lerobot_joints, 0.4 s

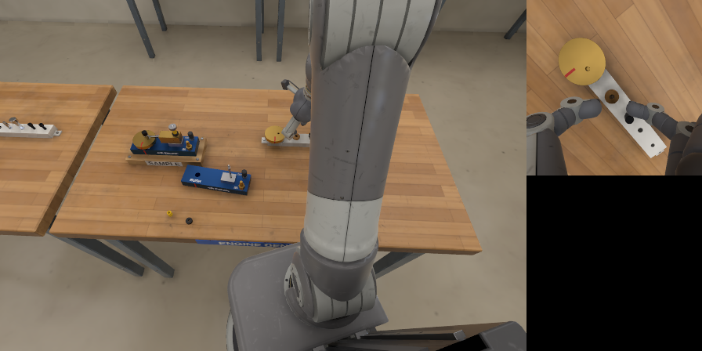R joints 5 20 -18 118 14 40 9, 548 -143 71, 21 6 -98, 51 -86 6, 33, tips 0 -29 158, 30 125 157, 0 27 160, -30 123 159. Torso joints 745. Base. Camera 7 137 720, 51 -15 -85, -28 -96 0
{"j1.pos": 4.5, "j2.pos": 19.9, "j3.pos": -18.0, "j4.pos": 118.4, "j5.pos": 13.9, "j6.pos": 40.3, "j7.pos": 8.6, "grip.pos": 21, "thumb_x.pos": 0.0, "thumb_y.pos": -29.3, "thumb_z.pos": 157.8, "index_x.pos": 30.3, "index_y.pos": 124.7, "index_z.pos": 156.8, "middle_x.pos": 0.0, "middle_y.pos": 26.6, "middle_z.pos": 160.2, "ring_x.pos": -30.3, "ring_y.pos": 122.6, "ring_z.pos": 158.9, "t1.pos": 745.3, "forward.pos": 0.0, "left.pos": 0.0, "turn_left.pos": 0.0}

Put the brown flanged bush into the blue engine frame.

{"j1.pos": 6.3, "j2.pos": 23.2, "j3.pos": -16.1, "j4.pos": 119.3, "j5.pos": 18.2, "j6.pos": 35.8, "j7.pos": 6.7, "grip.pos": 18, "thumb_x.pos": 0.0, "thumb_y.pos": -25.3, "thumb_z.pos": 157.8, "index_x.pos": 30.3, "index_y.pos": 124.8, "index_z.pos": 156.7, "middle_x.pos": 0.0, "middle_y.pos": 22.6, "middle_z.pos": 160.2, "ring_x.pos": -30.3, "ring_y.pos": 124.9, "ring_z.pos": 157.3, "t1.pos": 745.3, "forward.pos": 0.0, "left.pos": 0.0, "turn_left.pos": 0.0}
